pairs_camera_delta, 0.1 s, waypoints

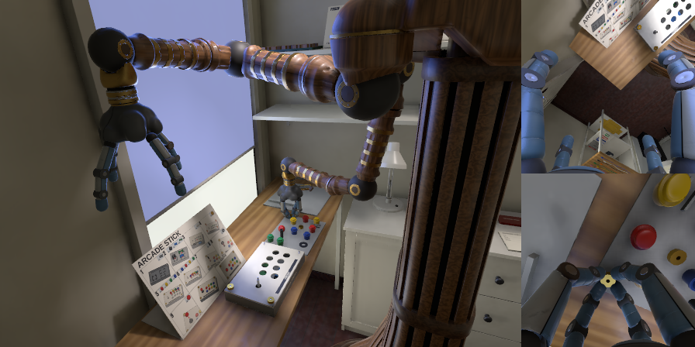R 160 217 1611, 7 92 39, -70 33 -64, 18, tips 0 -20 179, 20 0 178, 0 18 178, -18 0 179. L -269 19 700, 7 92 39, 47 -38 80, 195, tips 0 110 179, 110 0 179, 0 -110 179, -110 0 179. Base. Camera 1722, -7 -92 -39

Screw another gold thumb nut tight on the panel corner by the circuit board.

R: position x=-1 y=-12 z=-5 rotation rx=-0.3 ry=+0.2 rz=+0.0 grip=-14 thumb thumb_x=+0 thumb_y=+8 thumb_z=-4 index index_x=-11 index_y=+0 index_z=-6 middle middle_x=+0 middle_y=-11 middle_z=-6 ring ring_x=+12 ring_y=+0 ring_z=-6 | L: position x=+0 y=+0 z=+0 rotation rx=+0.0 ry=+0.0 rz=+0.1 | base forward=+0 left=+0 turn_left=+0.0
